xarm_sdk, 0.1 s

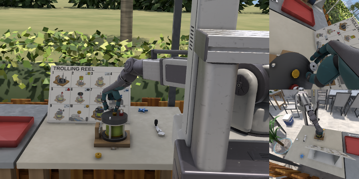R 538 453 140, 1 -2 -100, 44 90 -1, 33, tips 14 23 122, 24 71 123, 6 71 123, -9 31 78, -18 32 69. Base. Camera -757 324 621, 96 2 -29, 3 -100 3
arm.set_servo_cartesian([537.5, 452.7, 139.8, -179.4, 1.0, 154.0])
arm.set_gripper_position(300)
arm.move_thumb(14.5, 23.4, 122.0)
arm.move_index(23.8, 71.4, 123.2)
arm.move_middle(6.3, 71.0, 122.8)
arm.move_ring(-8.6, 31.1, 78.1)
arm.move_little(-17.8, 31.8, 69.4)
base.move(0.0, 0.0, 0.0)

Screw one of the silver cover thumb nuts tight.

arm.set_servo_cartesian([537.7, 454.0, 139.7, -179.6, 0.4, 180.9])
arm.set_gripper_position(285)
arm.move_thumb(15.0, 24.9, 122.0)
arm.move_index(23.7, 69.3, 123.2)
arm.move_middle(6.3, 70.0, 122.8)
arm.move_ring(-8.6, 30.9, 77.4)
arm.move_little(-17.7, 32.0, 69.9)
base.move(0.0, -0.2, 0.0)
